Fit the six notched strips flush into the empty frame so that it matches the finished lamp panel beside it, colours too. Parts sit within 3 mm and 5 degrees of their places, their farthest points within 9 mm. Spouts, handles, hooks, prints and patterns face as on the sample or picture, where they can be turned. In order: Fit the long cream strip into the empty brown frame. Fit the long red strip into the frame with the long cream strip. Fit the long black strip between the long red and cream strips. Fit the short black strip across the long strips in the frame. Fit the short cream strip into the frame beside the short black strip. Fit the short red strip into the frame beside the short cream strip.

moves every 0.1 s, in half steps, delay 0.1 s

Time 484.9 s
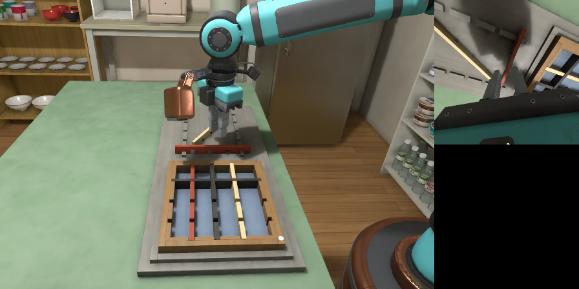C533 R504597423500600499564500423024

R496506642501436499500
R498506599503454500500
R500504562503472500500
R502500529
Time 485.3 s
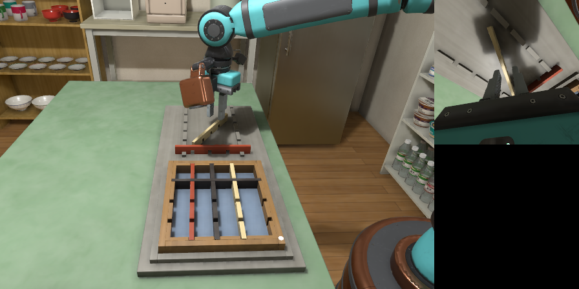C533 R503598445500600499586500449024

R502498512500494500500
hold
hold
hold
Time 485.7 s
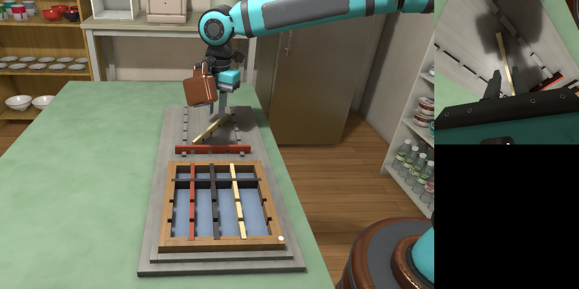C533 R503598448500600499588500453024

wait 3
R501498497
hold
R501498497
hold
hold
R499508494
R496516488
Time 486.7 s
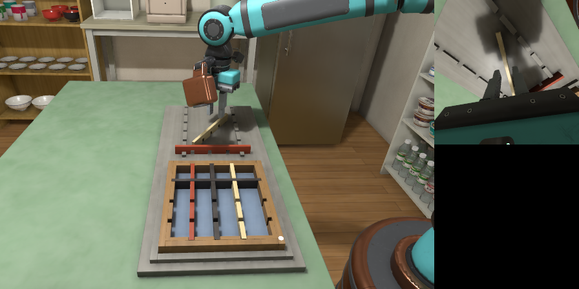C533 R503599447500600499588500453024

R493528483
R491532484
R493534488
R498532492
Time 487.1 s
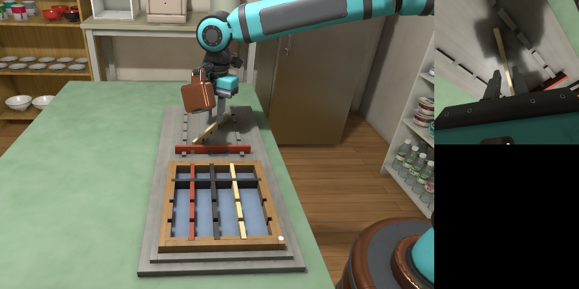C533 R502602445500600499588500452024

R500526496
R502518499
R502510499
hold
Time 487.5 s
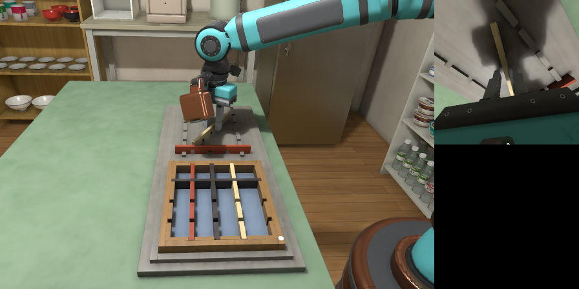C533 R501607444500600499588500452024

hold
hold
R502496499502500499476
hold
hold
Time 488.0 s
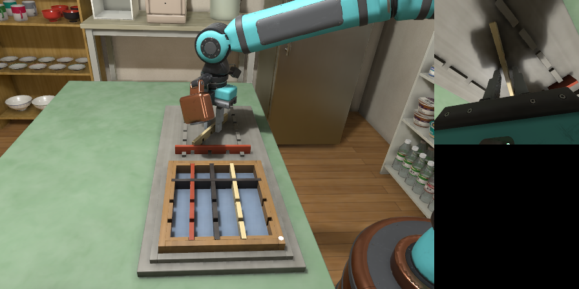C533 R502608444500600500588500452024

hold
hold
R503488501
R503476501
R502456499
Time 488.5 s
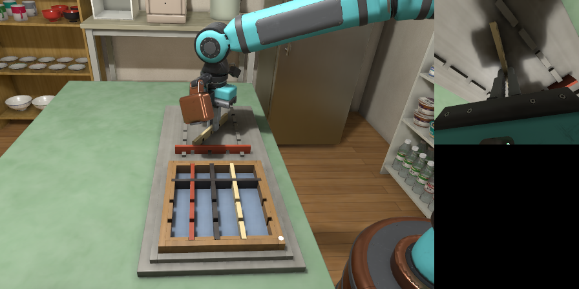C533 R502607444500600500588500452007

R501442497
R501436486498506501500
R503438469498512501500
R506454435498524501500
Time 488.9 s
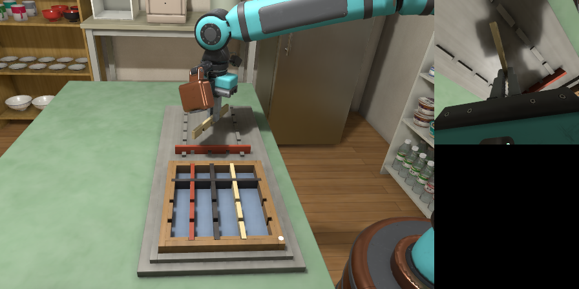C533 R502599443500600500587500451007

R507470404499536503500
R509484370499548503500
R511492350499558503500
R512496338497562502500
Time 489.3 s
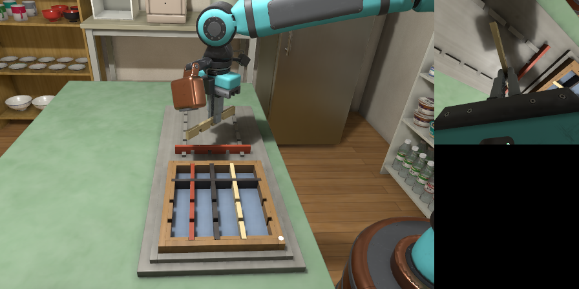C533 R502594428499600500576500435007

R511496333497564503500
R514500332497564503500
R514504332498562503500
R512508333498562503500
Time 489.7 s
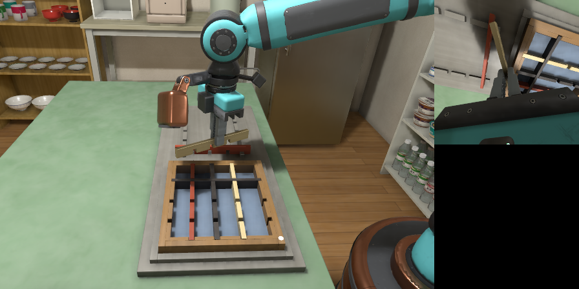C533 R504594402498600500548501413007

R513512338496562503500
R512514356497556503500
R511516378497548503500
R508512413497534503500
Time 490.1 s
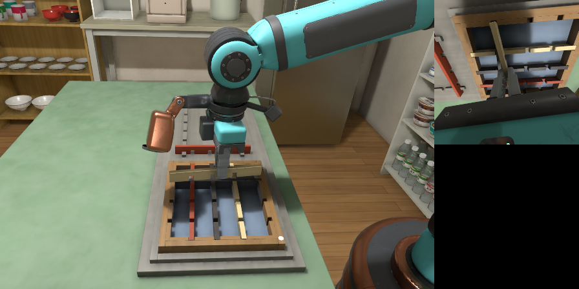C533 R506597377496600500518501402007

R505510446500522502500
R503504474
R503502490500504500500
hold
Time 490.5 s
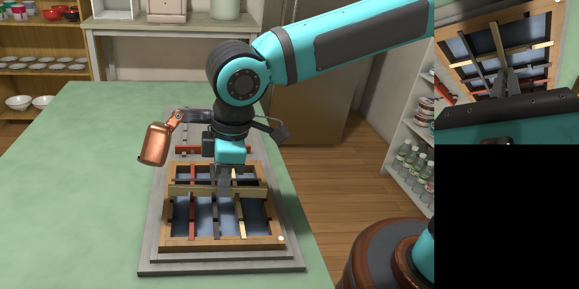C533 R506599368495600500505501400007

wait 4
R502496502
R502496504
hold
hold
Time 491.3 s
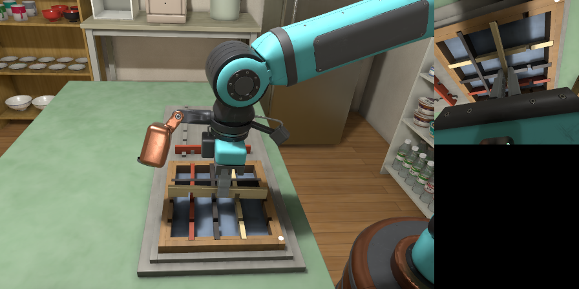C533 R506599368495600500505500400007

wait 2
R504502500
R504506500
R504510500
R504510502
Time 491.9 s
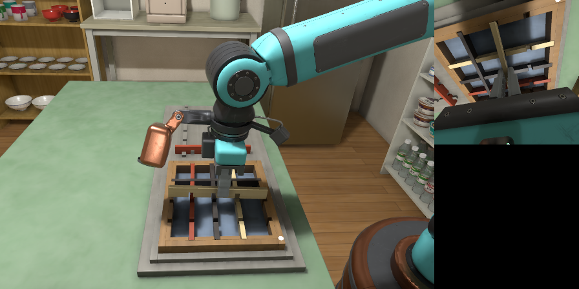C533 R506599368495600500505500400007

R506508502
R508506503
R508506501498500498500
R506506500498500496500
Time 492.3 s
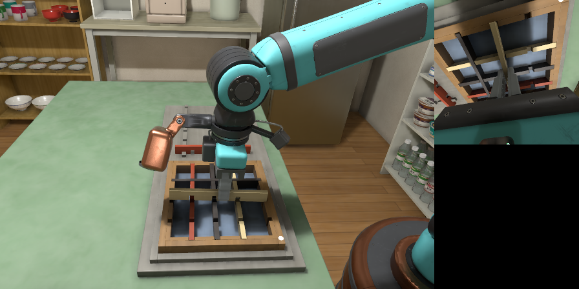C533 R507601368495600500505500400007

R502510500500500494500
R502516502500500494500
R502520502
R500526502
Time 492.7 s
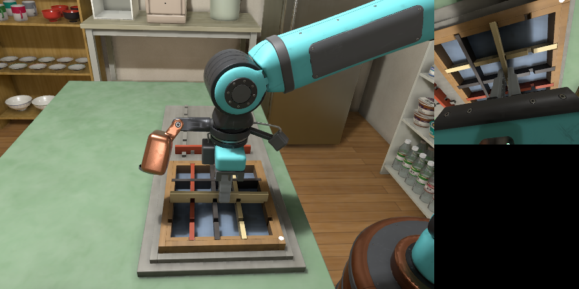C533 R507602368498600500505500400007

R500530502
R502532502
R502528500
R502524500
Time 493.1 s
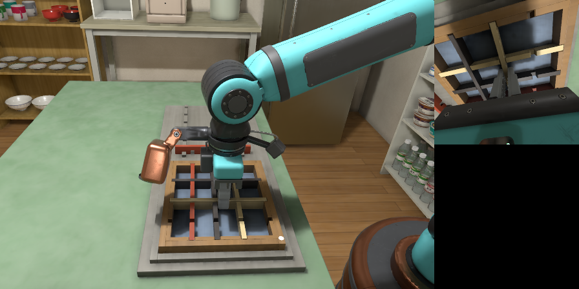C533 R507607368499600500505500400007

hold
hold
R502516500
R502508502
R502506502
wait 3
R502502500500500500510
R502496500500500500508
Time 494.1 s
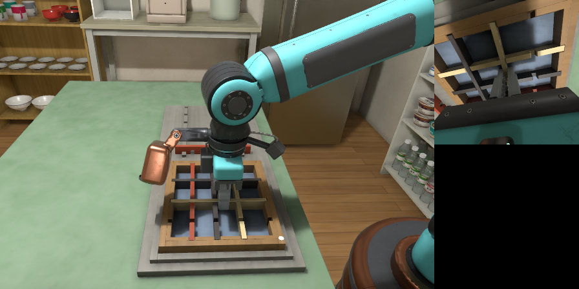C533 R507607368499600500505500400007

R502482500
R504466502
R504462502500500500500
R502466502
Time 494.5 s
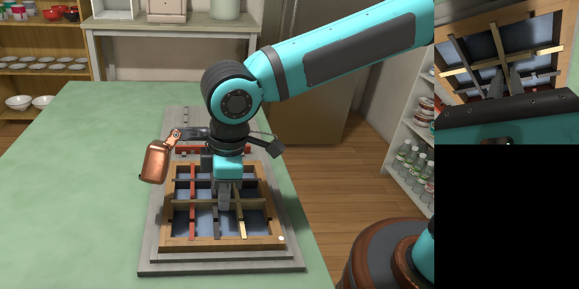C533 R507606368500600500505500400015

R502476500
hold
hold
hold
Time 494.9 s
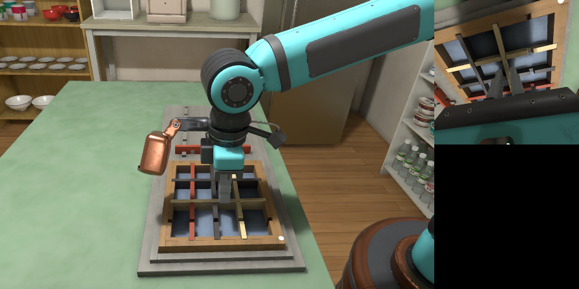C533 R507602368500600500505500400015

hold
R502498502500500500485
hold
hold
hold
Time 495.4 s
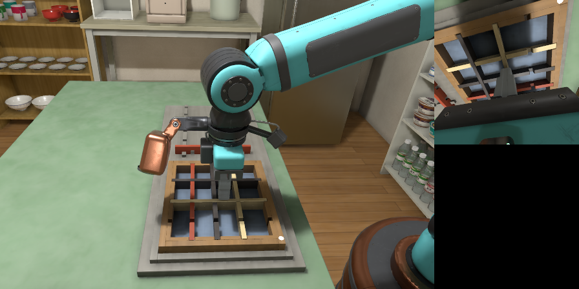C533 R507602368500600500505500400000

R502500500
R502504500
R502512500
R502516500
R502520502
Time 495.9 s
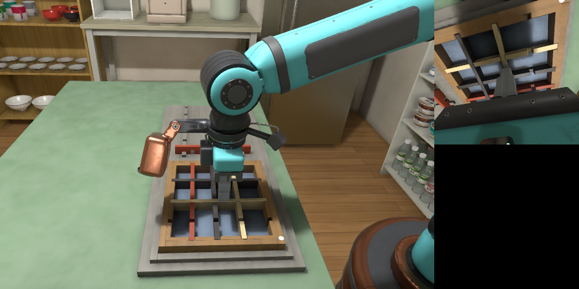C533 R507603368500600500505500400000

R502520502
R502528502
R502536502
R502538502
R502540502
hold
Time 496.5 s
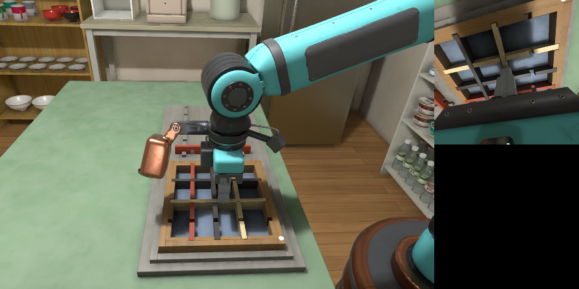C533 R507603368500600500505500400000

hold
R502530502
R502518502
R502498502
R502478504
R503462516
R504450534
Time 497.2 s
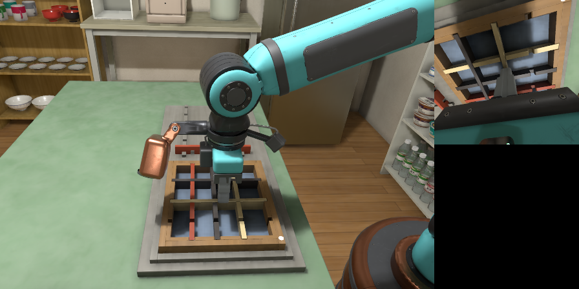C533 R507603368501600500505500400000

R507454568
R505472602
R503488632
R502496650
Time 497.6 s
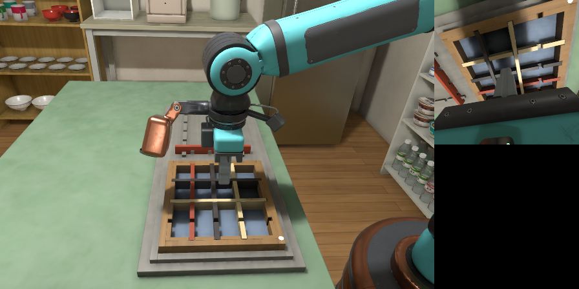C533 R507597376500600500505500400000

R504500660
R504502660
R503504646502498500500
R504506624
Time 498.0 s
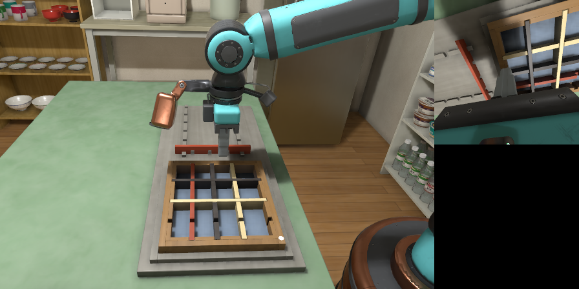C533 R507597400500600499505499400000

R502504588
R503504556
hold
hold
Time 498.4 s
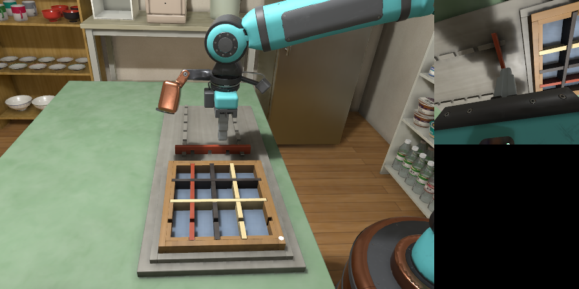C533 R507598417500600500506500400000

hold
hold
R498498500500500500524
R496500500
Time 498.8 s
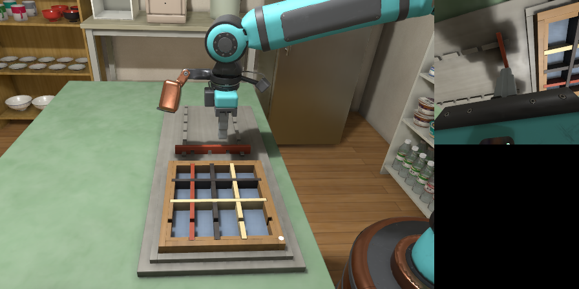C533 R507599418500600500506500400000

R492504502
R490510501
R488516501
R488522499
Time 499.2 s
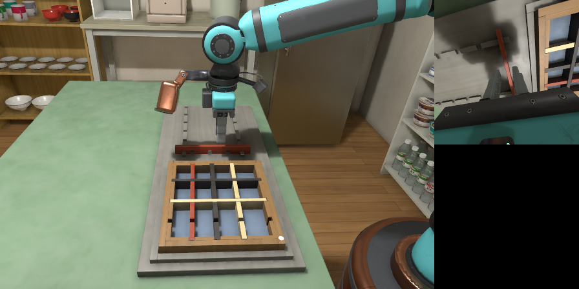C533 R506600419500600500506500400024

R492526500
R496528500500502502500
R500526500
R500524500
